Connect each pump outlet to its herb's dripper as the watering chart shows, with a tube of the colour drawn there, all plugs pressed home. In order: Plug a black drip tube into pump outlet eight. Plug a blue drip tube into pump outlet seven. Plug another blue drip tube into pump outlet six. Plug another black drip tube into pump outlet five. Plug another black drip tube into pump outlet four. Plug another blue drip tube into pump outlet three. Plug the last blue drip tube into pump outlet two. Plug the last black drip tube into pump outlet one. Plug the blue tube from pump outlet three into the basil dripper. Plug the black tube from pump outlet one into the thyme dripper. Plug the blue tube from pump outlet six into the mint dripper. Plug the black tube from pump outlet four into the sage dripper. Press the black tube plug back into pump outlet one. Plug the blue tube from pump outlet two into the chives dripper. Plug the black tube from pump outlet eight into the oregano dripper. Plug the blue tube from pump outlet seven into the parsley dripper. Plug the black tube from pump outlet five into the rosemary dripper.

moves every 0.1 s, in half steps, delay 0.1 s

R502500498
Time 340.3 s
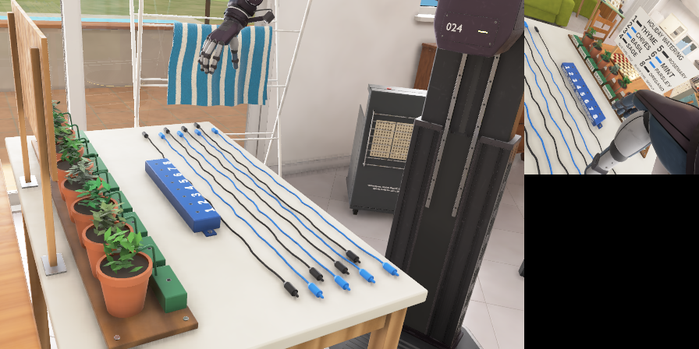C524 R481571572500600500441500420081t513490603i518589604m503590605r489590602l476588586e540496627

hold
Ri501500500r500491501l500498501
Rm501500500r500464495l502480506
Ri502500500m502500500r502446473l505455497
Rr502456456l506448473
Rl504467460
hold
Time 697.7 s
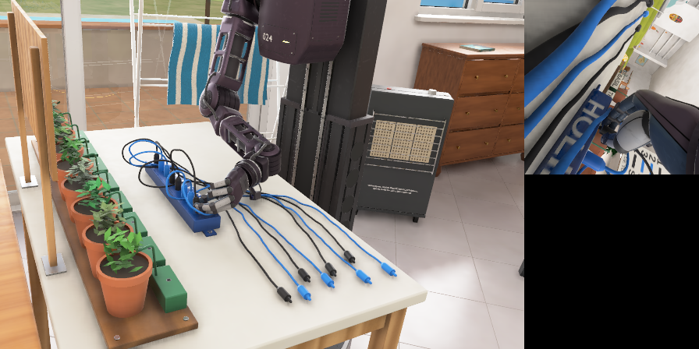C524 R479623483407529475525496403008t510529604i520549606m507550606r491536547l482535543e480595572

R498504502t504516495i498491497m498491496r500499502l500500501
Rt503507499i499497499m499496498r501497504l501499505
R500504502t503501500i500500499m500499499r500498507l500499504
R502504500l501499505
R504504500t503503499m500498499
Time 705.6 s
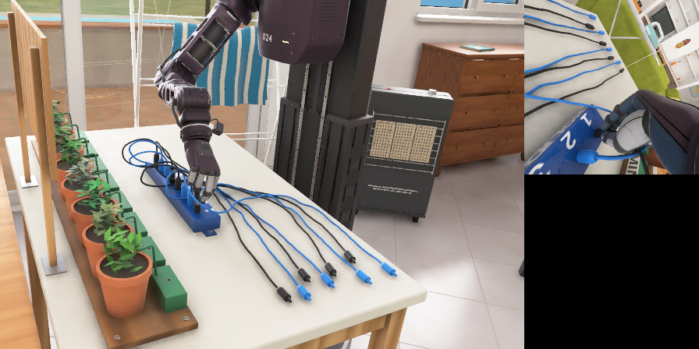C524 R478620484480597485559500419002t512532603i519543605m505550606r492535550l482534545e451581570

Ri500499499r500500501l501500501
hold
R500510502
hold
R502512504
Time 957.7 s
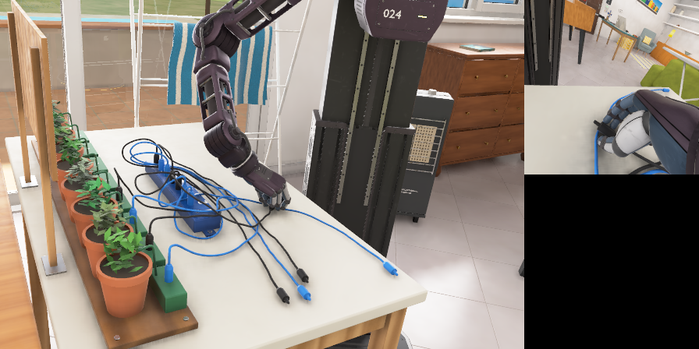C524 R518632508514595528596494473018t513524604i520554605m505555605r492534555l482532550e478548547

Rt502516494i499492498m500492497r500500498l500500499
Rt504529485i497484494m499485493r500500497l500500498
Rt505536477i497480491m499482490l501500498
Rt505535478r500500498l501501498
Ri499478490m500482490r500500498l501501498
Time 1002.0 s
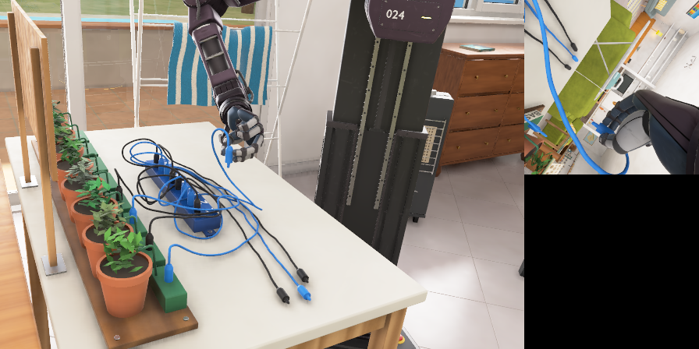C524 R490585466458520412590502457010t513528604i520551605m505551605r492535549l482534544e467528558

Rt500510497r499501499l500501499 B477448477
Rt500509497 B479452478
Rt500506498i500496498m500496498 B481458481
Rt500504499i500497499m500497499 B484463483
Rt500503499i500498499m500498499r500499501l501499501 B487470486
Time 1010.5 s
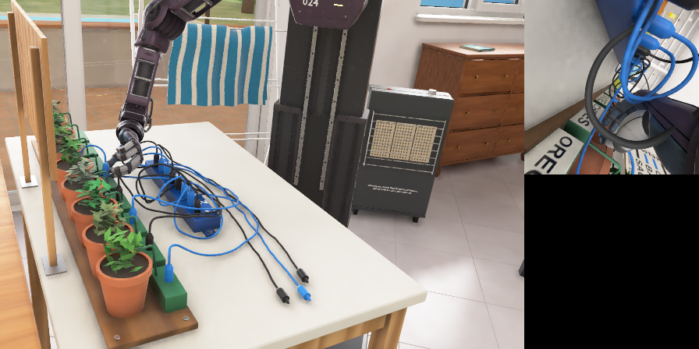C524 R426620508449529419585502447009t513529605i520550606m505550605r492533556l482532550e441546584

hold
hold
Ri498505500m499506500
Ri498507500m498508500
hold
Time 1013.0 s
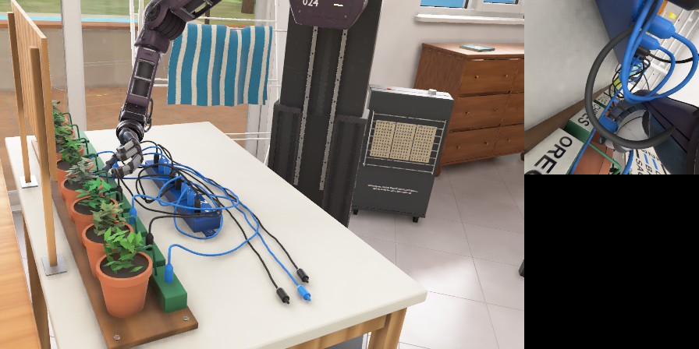C524 R426620508449529419585502447017t513528605i518557606m503558605r492533556l482532550e441546584

hold
hold
hold
hold
hold
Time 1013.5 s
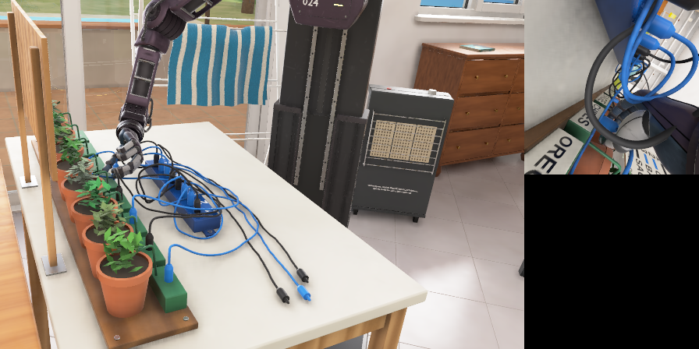C524 R426620508449529419585502447017t513528605i518557606m503558605r492533556l482532550e441546584

hold
hold
hold
hold
R504496500506500494500
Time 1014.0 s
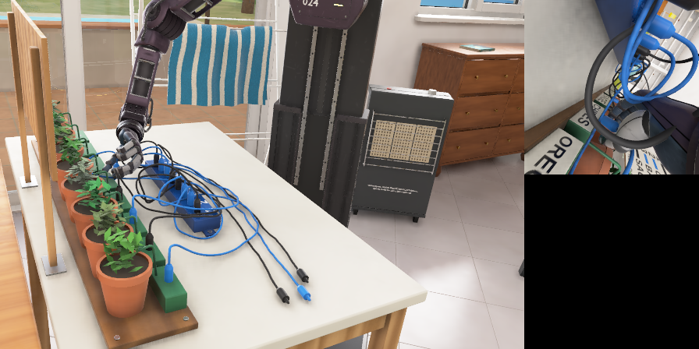C524 R426620508449529419585502447017t513528605i518557606m503558605r492533556l482532550e441546584

R506490500512502488500
R512488504520502484500
R518488506526500482500
R528490510530500482500
R534492510528500482500
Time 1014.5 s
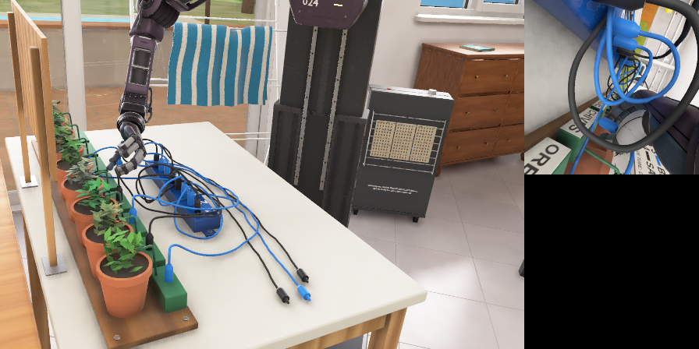C524 R429618509453547425584500446017t513528605i518557606m503558605r492533556l482532550e437539586

R540498512526502484500
R542504512522502486500
R538514510518504488500
R534522508514504490500
R528526504512506492500
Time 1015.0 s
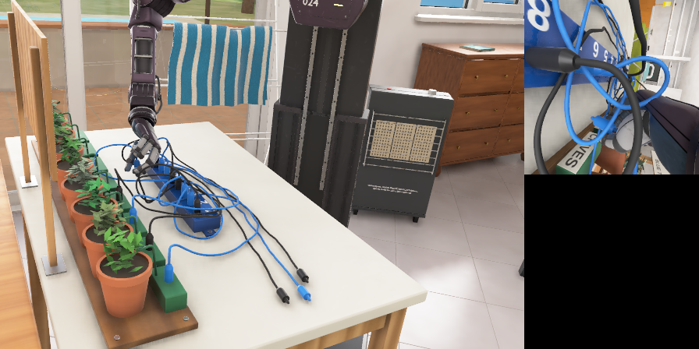C524 R438620513458566438583500444017t513528605i518557606m503558605r492533556l482532550e434533587

R522526502508504494500
R516522502506504496500
R510516500
R506508500500500500500
hold
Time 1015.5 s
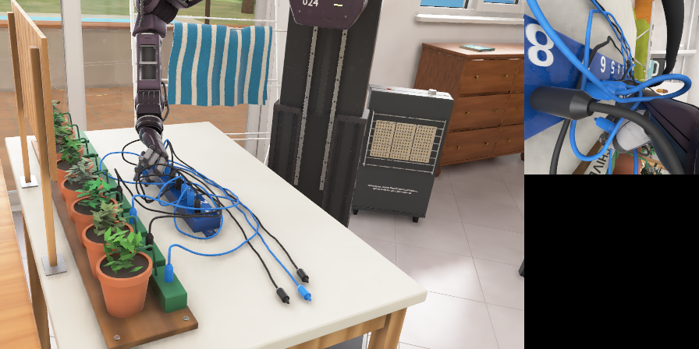C524 R442626514459571443581500442017t513528605i518557606m503558605r492533556l482532550e436537587

hold
hold
hold
hold
hold
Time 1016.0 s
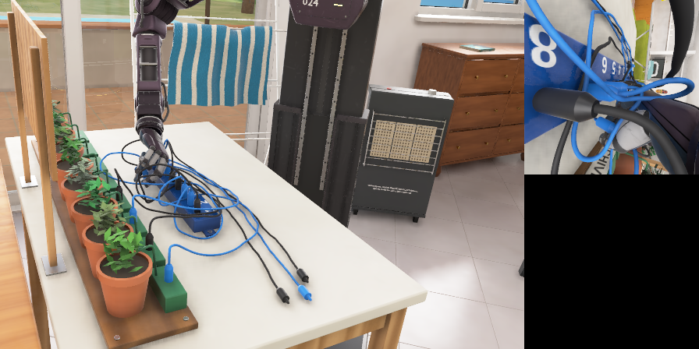C524 R442626514459571442582500442017t513528605i518557606m503558605r492533556l482532550e436537586

hold
hold
hold
hold
hold
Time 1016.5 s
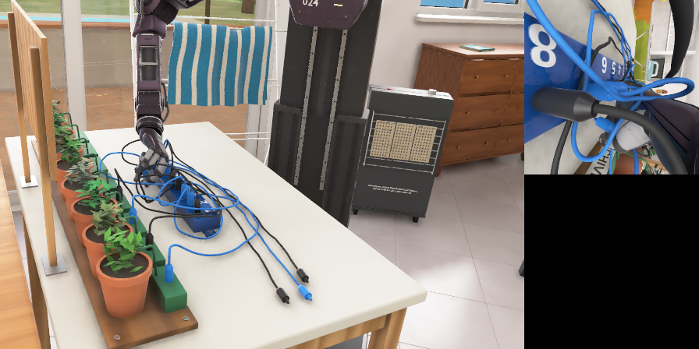C524 R442626514459571442582500442017t513528605i518557606m503558605r492533556l482532550e436537586

hold
hold
hold
hold
hold
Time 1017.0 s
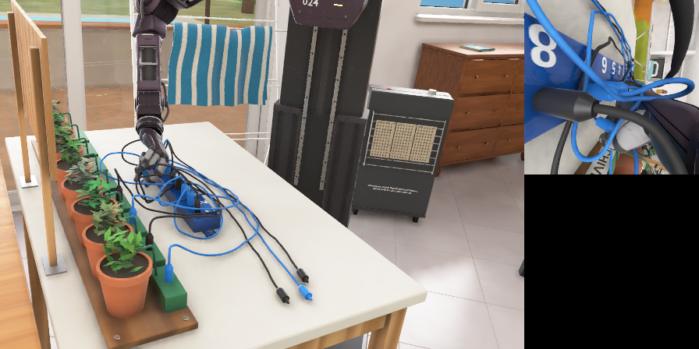C524 R442626514459571442582500442017t513528605i518557606m503558605r492533556l482532550e436537586

hold
hold
hold
R502500500508500496500
R500502498516500490500
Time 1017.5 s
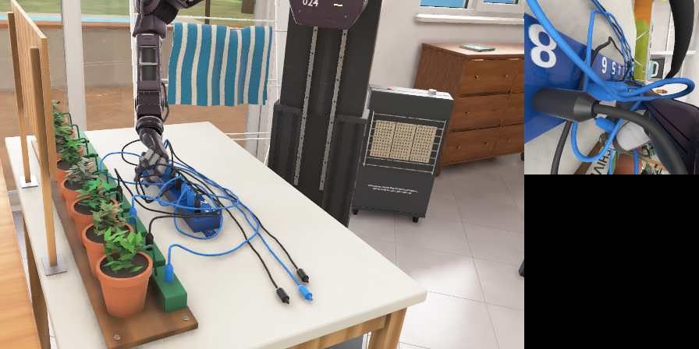C524 R442626514460571443582500442017t513528605i518557606m503558605r492533556l482532550e436537586

R500502498524502484500
R498502498528506480500
R498502498528508480500
R498502498528510480500
R498500498524510482500
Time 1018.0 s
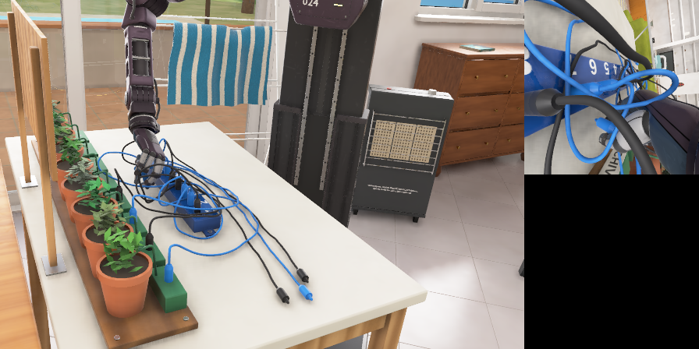C524 R442628514471588463579500439017t513528605i518557606m503558605r492533556l482532550e431531576

R498498500520510484500
R500500500512506490500
R502500500506502496500
hold
hold
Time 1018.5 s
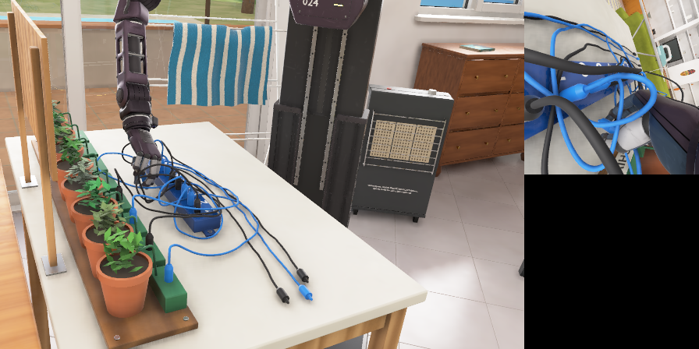C524 R441628514477593473576500435017t513528605i518557606m503558605r492533556l482532550e429528571

hold
hold
hold
hold
hold
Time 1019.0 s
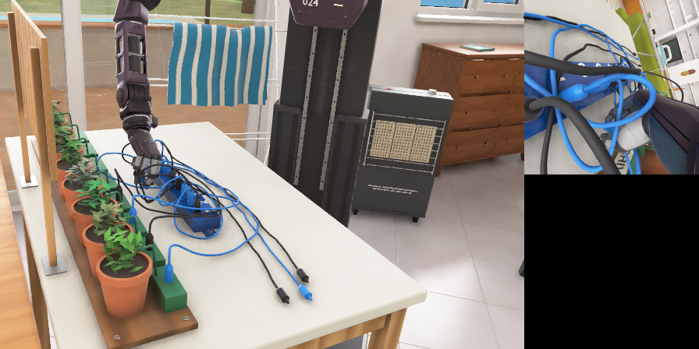C524 R441628514477593473576500435017t513528605i518557606m503558605r492533556l482532550e429528571

hold
hold
hold
hold
hold
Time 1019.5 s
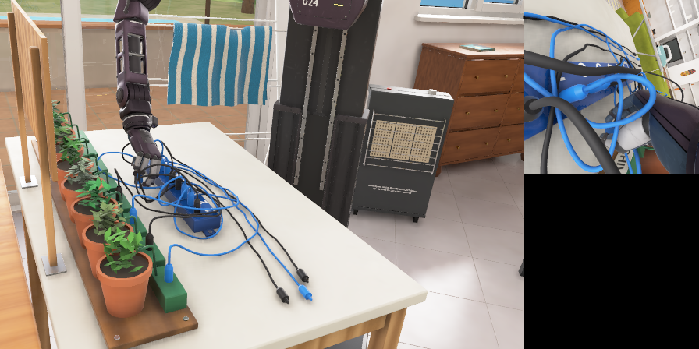C524 R441628514477593473576500435017t513528605i518557606m503558605r492533556l482532550e429528571

hold
hold
hold
hold
hold
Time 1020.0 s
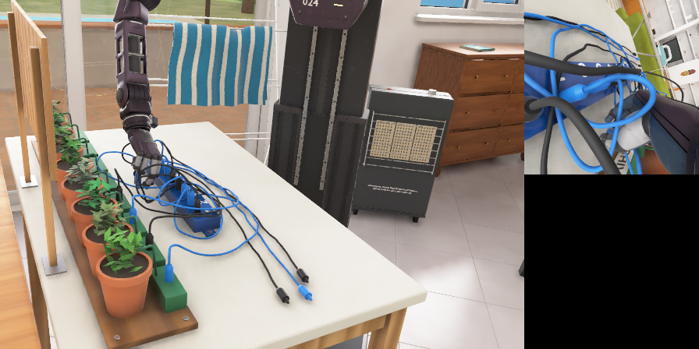C524 R441628514477593473576500435017t513528605i518557606m503558605r492533556l482532550e429528571

hold
hold
hold
hold
R504494500
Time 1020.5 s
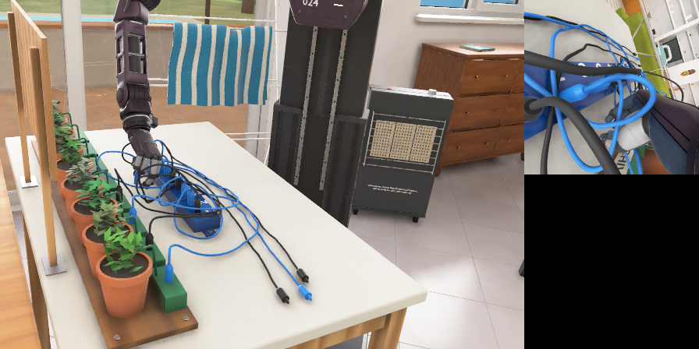C524 R441628514477593473576500435017t513528605i518557606m503558605r492533556l482532550e429528571

R508488498e496490498
R512482498500502500500e496488504
R514476496500506500500
R516468494502512498500
R520462492502516498500
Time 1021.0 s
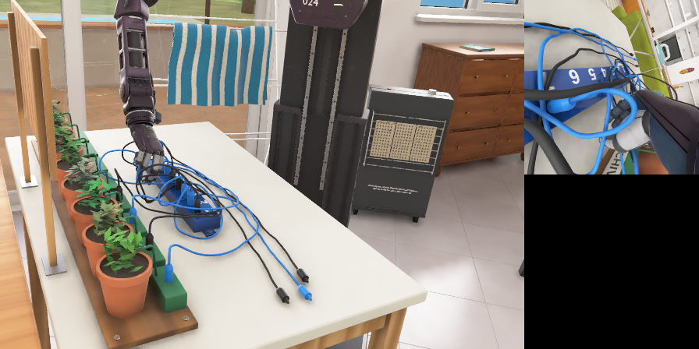C524 R444623513476594474574500432017t513528605i518557606m503558605r492533556l482532550e428525574

R522464488502516496500
R514468494502516498500e516520556
R510468492502516498500e518520552
R504470496502516500500e518518546
R504466490500522498500e522522542
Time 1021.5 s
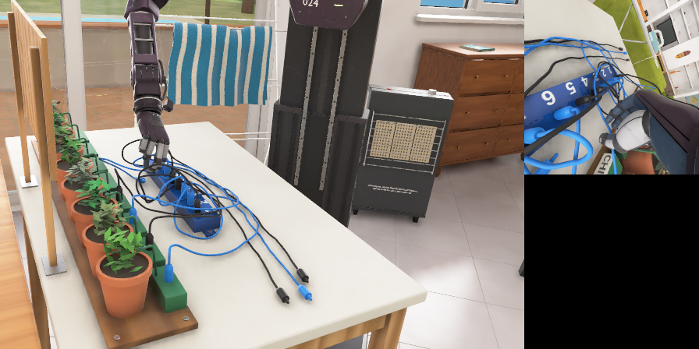C524 R447615512475595480563500423017t513528605i518557606m503558605r492533556l482532550e432529586

R506462488500530498500e530530548
R504462490502532496500e538540546
R502470492502532496500e544548540
R502482494502524498500e534538526
Re518520512
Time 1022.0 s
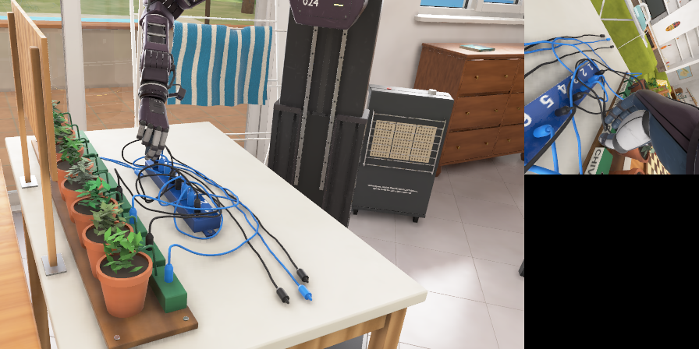C524 R447607511474596488543500409017t513528605i518557606m503558605r492533556l482532550e441539596

hold
hold
R490492512500502500500t500496500i501499500m502498500e500490516
R478482530500504500500t500495500i502498500m502497500e504480532
R466476550500506502500e508470550
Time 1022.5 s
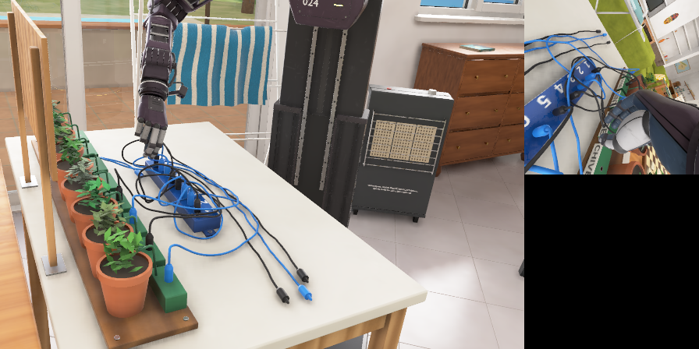C524 R446606512473596489541500409018t513527605i518557606m504557605r492533556l482532550e442539598

R455478564500508502500e514466560
R447484572500510502500e523470564
R441492576500512502500e531476562
R439506580500512502500e538488556
R441516578500512502500e542498548
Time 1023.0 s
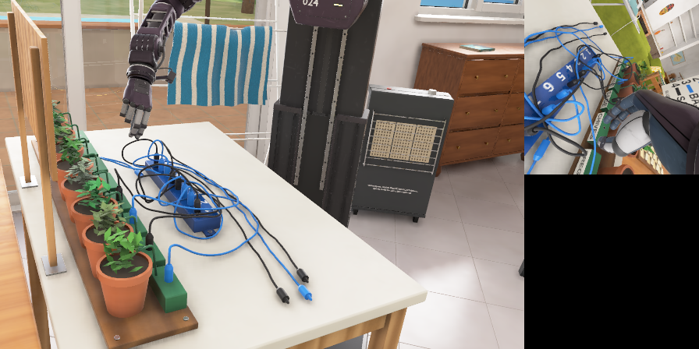C524 R431603531472595490532500405019t513524605i520555606m505555605r492533556l482532550e448531615

R449518570500510502500e542510536
R456516558500508502500e542520526
R468514544500506502500e538526518
R478510530500504502500e530524510
R488506516e518516504
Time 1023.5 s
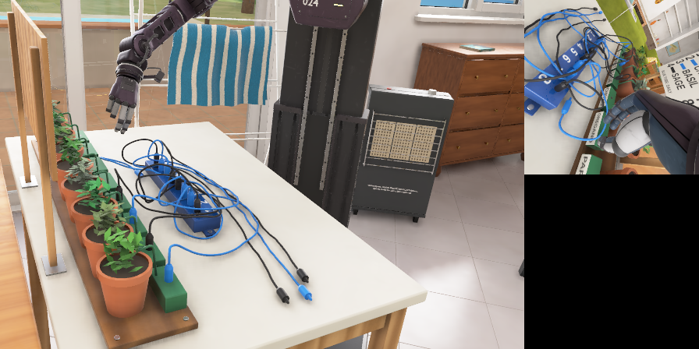C524 R422606545470595491526500404019t513523605i520555606m505555605r492533556l482532550e456534621

hold
R502500498502502500500
hold
hold
hold
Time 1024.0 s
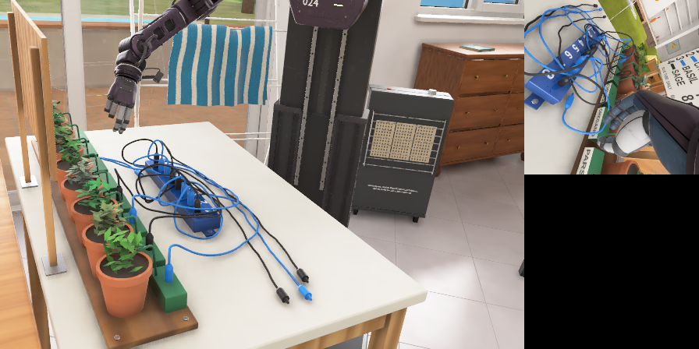C524 R421607546470595492525500403019t513523605i520555606m505555605r492533556l482532550e459536621

R502512496500498500500
R504528492
R506546488500496498500
R506558488502494496500
R506566488502494496500
